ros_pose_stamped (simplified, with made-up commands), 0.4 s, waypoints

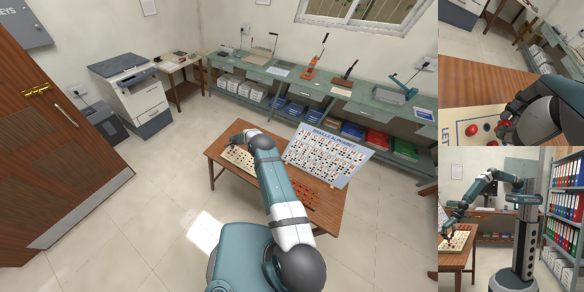R 725 246 89, -1 0 -100, 95 33 -1, 8, tips 15 35 124, 22 57 125, 5 57 125. Base. Camera 15 190 961, 62 14 -78, 22 -98 0
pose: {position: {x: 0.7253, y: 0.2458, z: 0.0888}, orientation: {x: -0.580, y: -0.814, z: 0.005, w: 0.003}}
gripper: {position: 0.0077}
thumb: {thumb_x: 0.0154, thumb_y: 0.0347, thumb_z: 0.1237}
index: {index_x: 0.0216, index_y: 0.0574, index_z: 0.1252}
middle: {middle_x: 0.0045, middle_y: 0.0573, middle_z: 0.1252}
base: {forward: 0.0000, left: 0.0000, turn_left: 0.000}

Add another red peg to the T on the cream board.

pose: {position: {x: 0.7306, y: 0.2552, z: 0.0784}, orientation: {x: -0.577, y: -0.816, z: 0.000, w: -0.002}}
gripper: {position: 0.0000}
thumb: {thumb_x: 0.0164, thumb_y: 0.0464, thumb_z: 0.1197}
index: {index_x: 0.0203, index_y: 0.0502, index_z: 0.1229}
middle: {middle_x: 0.0048, middle_y: 0.0528, middle_z: 0.1233}
base: {forward: 0.0000, left: 0.0000, turn_left: -0.001}
